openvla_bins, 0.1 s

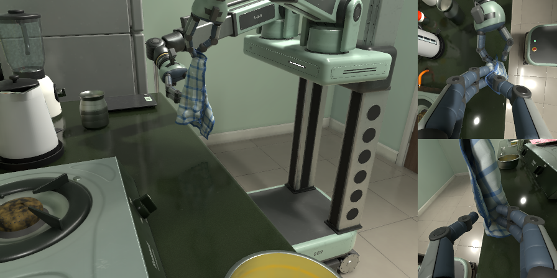R -56 -129 1014, 49 69 -53, -86 31 -39, 30, tips 0 -24 146, 12 23 147, -12 23 147. L -35 -236 914, -34 73 60, 91 9 41, 0, tips 0 7 147, 12 -4 148, -12 -5 148. Camera 462, 0 -91 -41

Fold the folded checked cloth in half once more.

128 128 128 128 128 128 59 128 130 128 128 126 128 128 126 128 128 128 128 128 128 128 0 128 128 128 128 128 128 128 128 128
